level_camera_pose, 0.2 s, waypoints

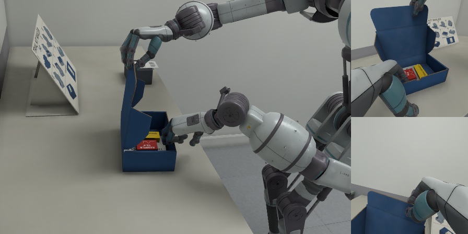R -86 484 1132, -35 82 -45, -88 -45 -13, 0, tips 22 49 153, 29 67 155, 6 66 153. L 86 710 1059, -9 91 40, 99 4 14, 48, tips 21 -11 153, 21 -104 154, 8 -54 93. Base. Camera 772, 5 50 86, 99 -10 0
R478621533465582455412455487000t500500500i500500500m500500500 L522677515491591540599504514048t500500500i500500500m500500500 B500500500

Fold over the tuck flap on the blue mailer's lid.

R481625533448571452423437489000t501521491i500481492m500495498 L522681515494590543599500514048m500500503
